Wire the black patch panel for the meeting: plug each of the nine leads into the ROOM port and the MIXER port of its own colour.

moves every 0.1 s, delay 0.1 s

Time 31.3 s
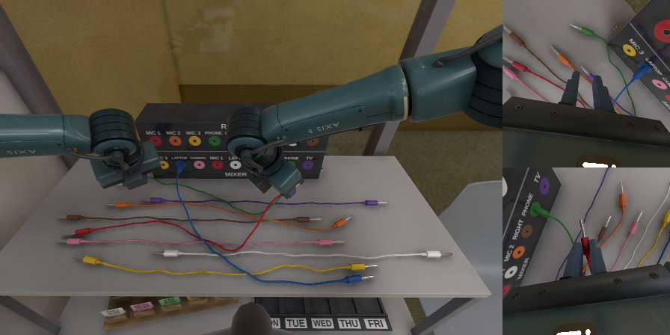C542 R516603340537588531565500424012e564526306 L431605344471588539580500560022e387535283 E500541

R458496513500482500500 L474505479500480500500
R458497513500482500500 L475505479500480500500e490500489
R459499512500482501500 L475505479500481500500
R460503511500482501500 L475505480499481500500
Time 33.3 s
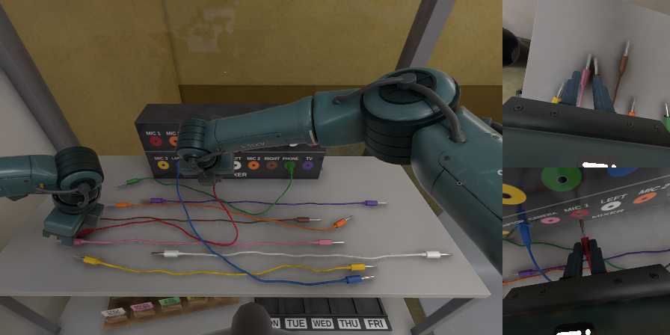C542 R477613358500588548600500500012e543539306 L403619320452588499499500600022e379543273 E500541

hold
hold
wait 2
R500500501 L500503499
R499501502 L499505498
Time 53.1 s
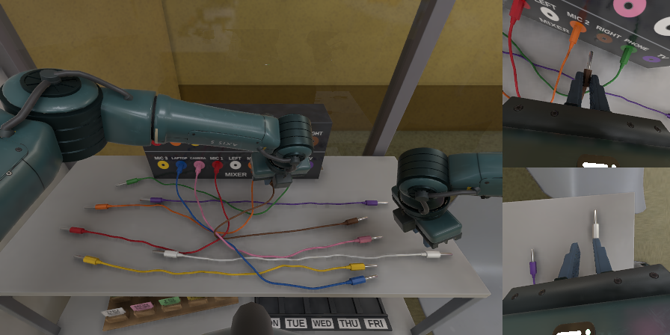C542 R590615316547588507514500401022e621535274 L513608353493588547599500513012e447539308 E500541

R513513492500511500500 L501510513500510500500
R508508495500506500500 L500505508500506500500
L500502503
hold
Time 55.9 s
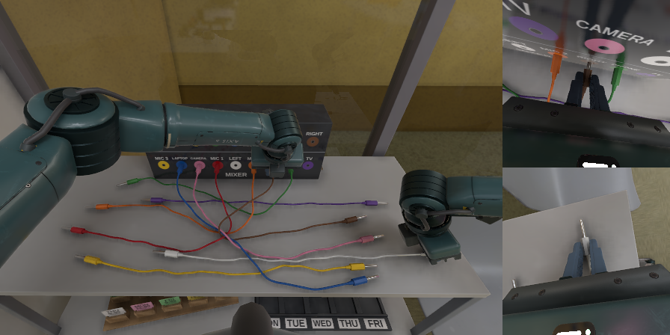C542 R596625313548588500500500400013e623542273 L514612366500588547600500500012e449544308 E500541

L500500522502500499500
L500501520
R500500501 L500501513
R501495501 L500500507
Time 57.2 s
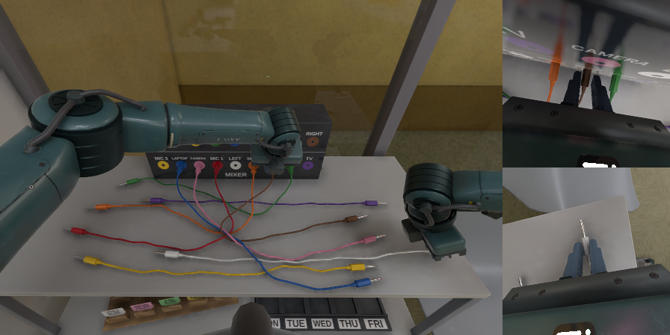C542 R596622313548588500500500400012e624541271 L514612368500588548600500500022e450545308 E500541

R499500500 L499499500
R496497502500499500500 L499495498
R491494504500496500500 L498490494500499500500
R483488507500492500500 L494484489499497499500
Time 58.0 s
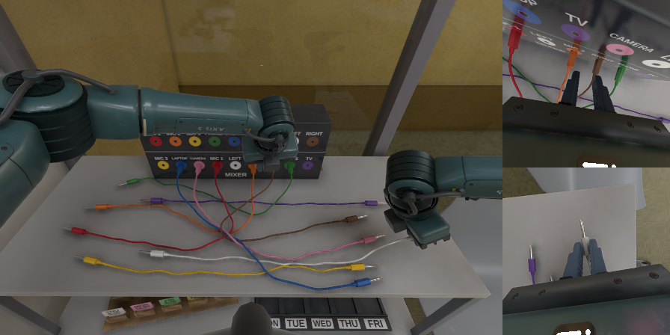C542 R584615318547588508517500402012e620538277 L508605361499589545599495512022e443539308 E500541

R464489514500486500500 L469495488495483493500
R463492515500486500500 L467498495495483493500
R462494515500486500500 L466500501495483493500
R461495514500486500500 L465502503495484493500
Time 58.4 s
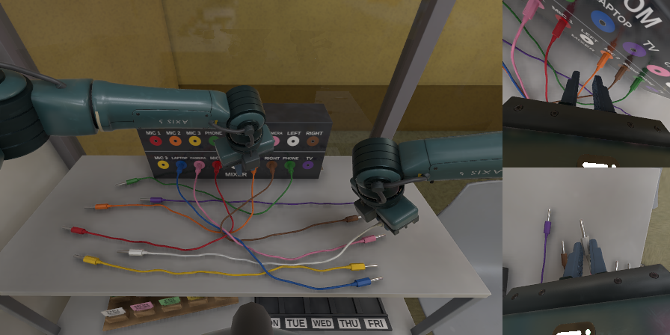C542 R568610324545588518537500407012e611534287 L495602357499592539592486537022e429537307 E500541

R461495514500486501500 L464503504495484494500
R462494514500486500500 L465502504495483494500
R462494514500487500500 L466502504495483493500
R461494515500487500500 L465501503495483493500
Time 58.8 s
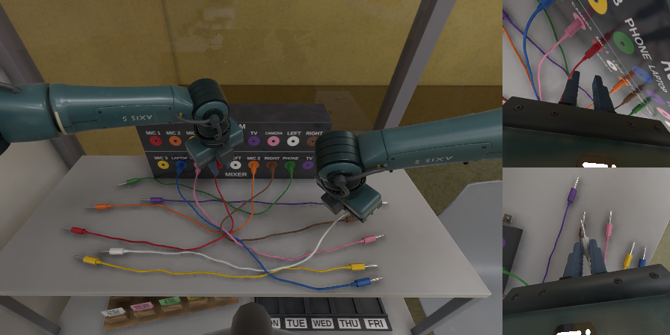C542 R550607330539588527557500418012e596533297 L478603358500595530576480562022e415540302 E500541

R461495514500486500500 L464501501495483493500
R461495514500486500500 L465502499495483493500e476499488
R461494514500486501500e472495510 L466502499495484493500e476500488
R461494514500486500500 L466501499496484493500
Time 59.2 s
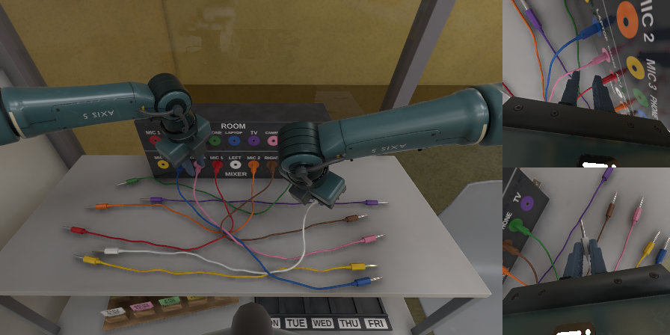C542 R533605336533588534573500431012e584532302 L463603358503597524556479580022e404540297 E500541

R461494514501486500500 L465501498496483493500
R461495513500486500500 L465502498495483493500
R461495514500486501500 L466502498495483493500
R461498514500486500500 L466504498495483493500
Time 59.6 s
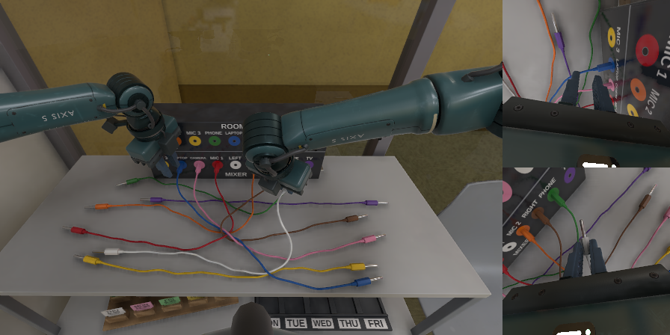C542 R518603341526588540584500446012e575531305 L450604358508598519535479592022e397542292 E500541

R461500513500486500500 L466506499495483493500
R461502513500487500500 L467508501495484493500
R462504513500486501500 L467509503495484493500
R466509512501486500500 L468510508495483493500
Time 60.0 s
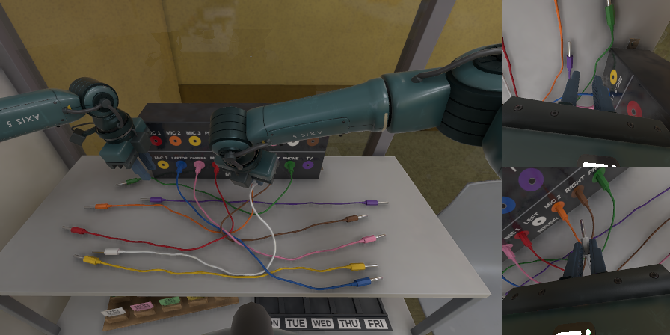C542 R501603347518588544593500463012e564533307 L435607357514598515509484598022e389544286 E500541

R472513512501486500500 L470511511495483494500
R481515513500486500500 L474513506496483494500
R488515514500486501500 L478515497496484493500
R494513513500487500500 L480516498496484493500
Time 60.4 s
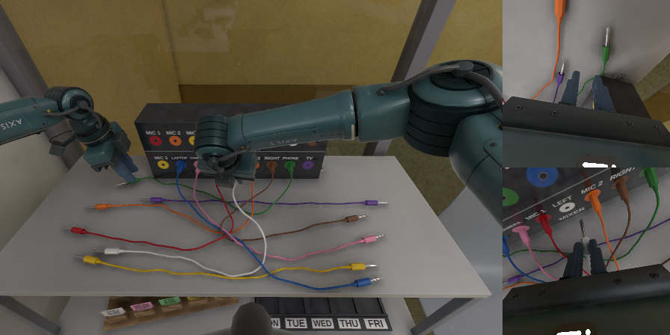C542 R490610353506588547599500486012e556538308 L422613359522597512480492598022e386549282 E500541

R497511513500489500500 L482516505495484494500
R499508511500492500500 L487514516496487495500
R500505507500494500500 L492509523498492496500
L496504516
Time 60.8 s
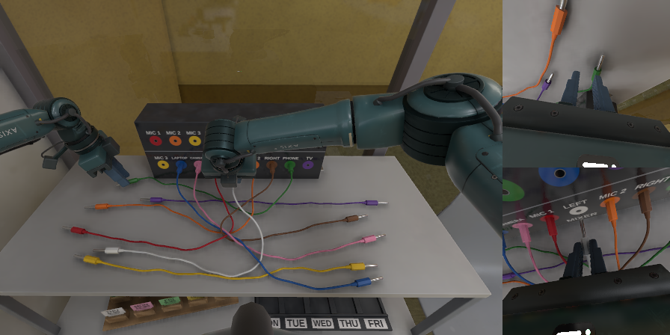C542 R489613357501588548600500498012e557540308 L416618364527596511462499593022e388552284 E500541

L499501506500499500500
R500500500
hold
hold
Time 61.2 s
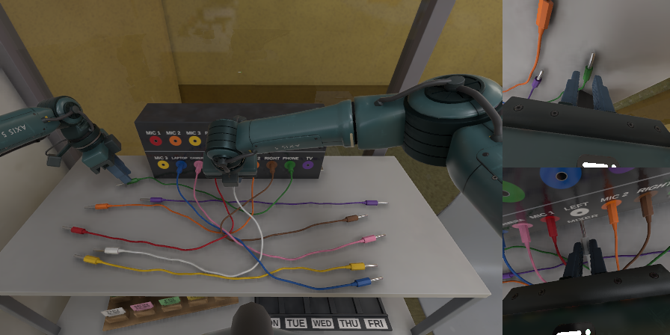C542 R489613358500588548600500500012e557541308 L416619367527596512461500592022e391553287 E500541

R500500501 L499502500500499500500
R500499503 L499505501
R500499504 L500506501500499500500
R500500505 L501506501
R500500505 L500506500
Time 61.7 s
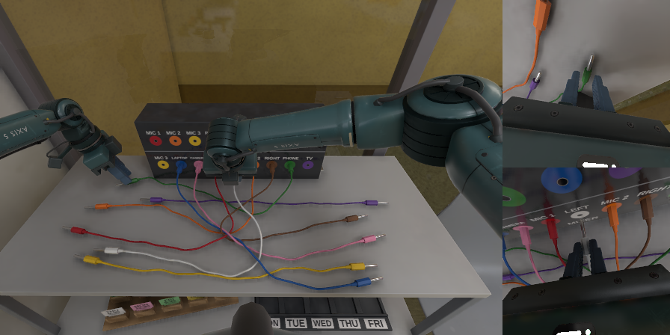C542 R489613359500588548600500500012e557541308 L415621367527595512459500591022e391554287 E500541

R500500504 L499506500
R500500504 L500506500
R500500504 L500506500
R500500504 L500506500
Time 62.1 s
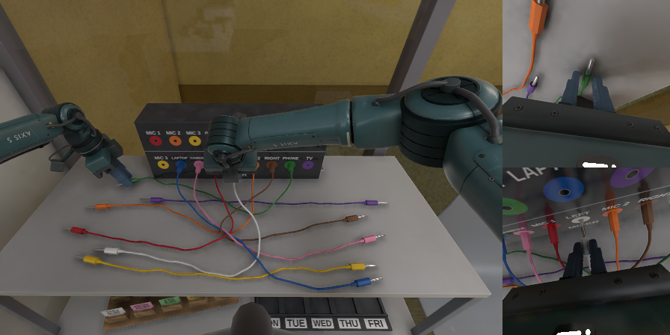C542 R489613361500588548600500500012e556541308 L415623367527595512459500591022e392555287 E500541

R500501504 L500505500
L501503500
hold
hold
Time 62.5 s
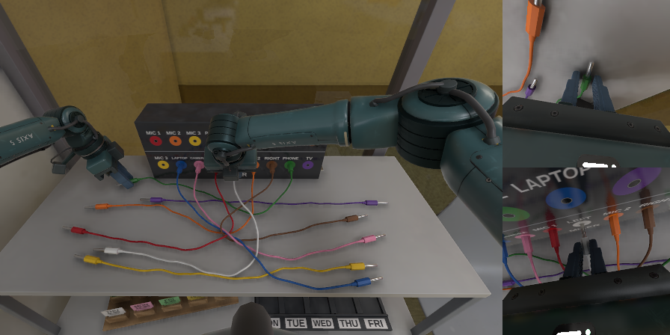C542 R489613362500588548600500500012e556542308 L415624367527595512459500591022e392556288 E500541

R500501501 L502502478497500507496e487489489
R500500502 L504502460494500514500
R500500502 L503502464492500516500
R500500502 L502502480492500516500
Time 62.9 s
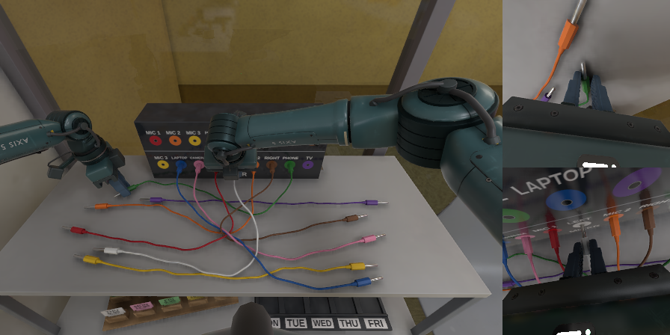C542 R489613363500588548600500500012e556542308 L416625357514599507459499591018e388552284 E500541

R500500502 L501501490492500517500
R500500502 L501500492492500517500
R500500503 L501499493493500516500
L501498493493500516500
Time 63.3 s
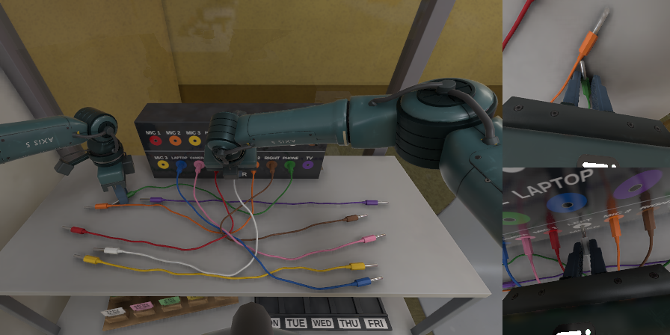C542 R489613363500588548600500500012e555542308 L417625352490599496459500591018e392548288 E500541

R500500504500500500500 L501498491492500517500
L502498489492500517500
R500500504 L502499492493500516500
R500501505 L501499497493500515500
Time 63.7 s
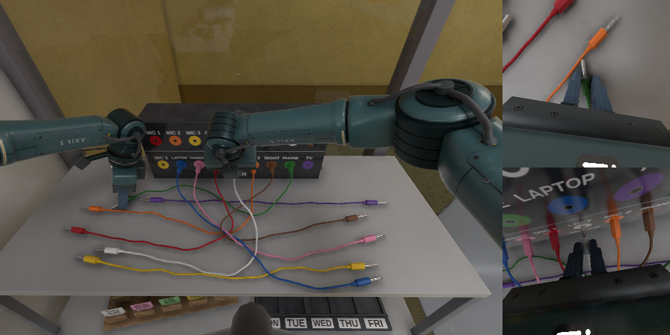C542 R489613363500588547600500500012e555542308 L417624348466593485459500591018e400547295 E500541

L501500500496500510500
R500501507
R501501512 L499501500
R500501516
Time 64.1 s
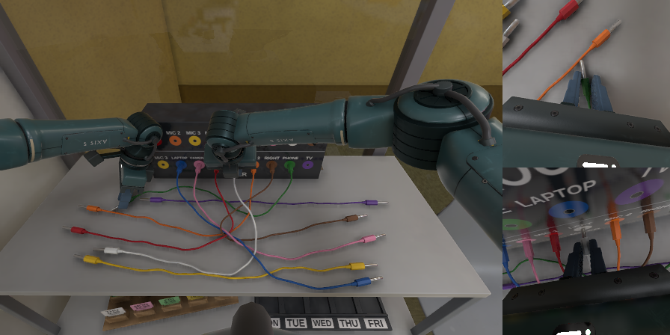C542 R489613365500588547600500500012e554542308 L418624348456588481459499591018e406548299 E500541

R500500518
R501501522 L500502502499500499497
R501501519 L500502502499500500496
L500501501500500500510
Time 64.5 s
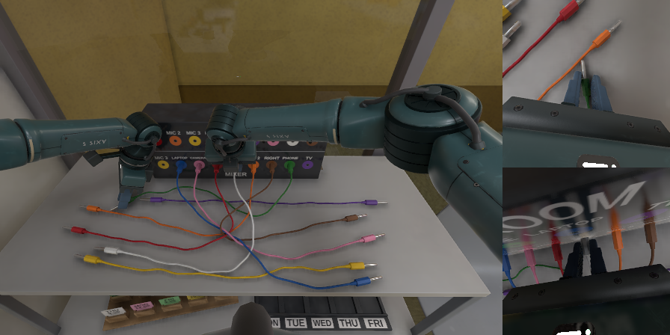C542 R489613368501589545600499500013e552543308 L418623348456588481459500591016e406548299 E500541

L500502501
hold
L500502502499500500490
hold
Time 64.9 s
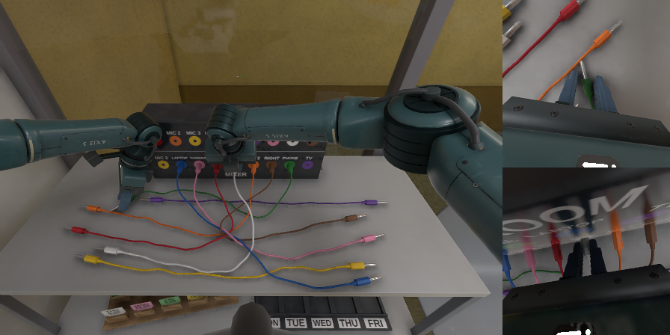C542 R489613368501589545600499500012e552544309 L418623348456588481459500591022e406548299 E500541

hold
hold
hold
R500501506 L497502500
R500501501 L495502499500500500491
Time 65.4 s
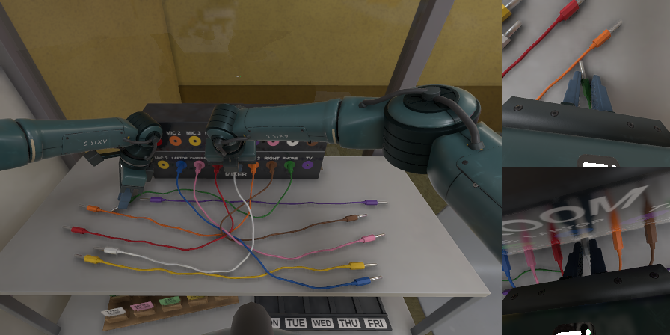C542 R489613368501589545600499500012e552544308 L418623348456588481459500591018e406548299 E500541

R500500500 L495502499500500500491
R500500500 L498501499500500500491
hold
hold
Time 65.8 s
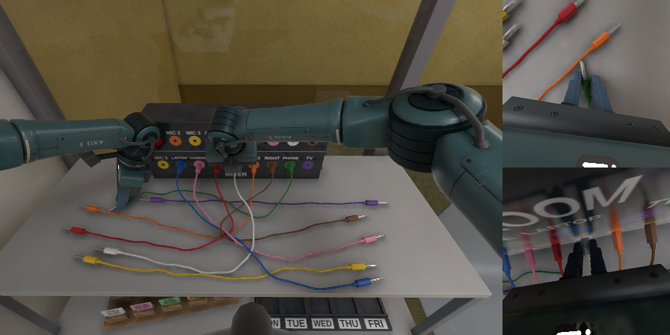C542 R489613368500588547600500500012e553543308 L417624347456588481459500591018e405548298 E500541

hold
hold
L500500500500500500486
hold
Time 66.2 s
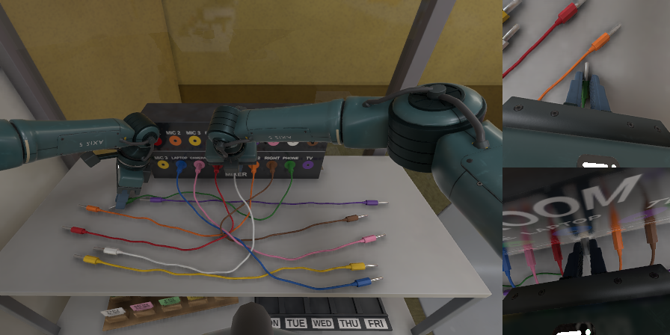C542 R489613368500588547600500500012e553543308 L416624347456588480459500591013e405548298 E500541

hold
L500499500
L500493500
L500488500
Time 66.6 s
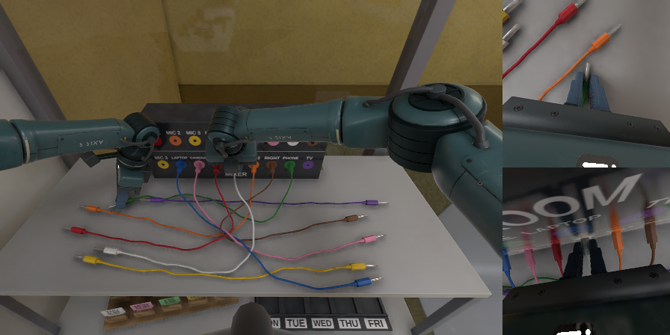C542 R489613368500588547600500500012e553543308 L416624347456588480459500591012e405548298 E500541

L500490500
hold
hold
R500500499501500500500
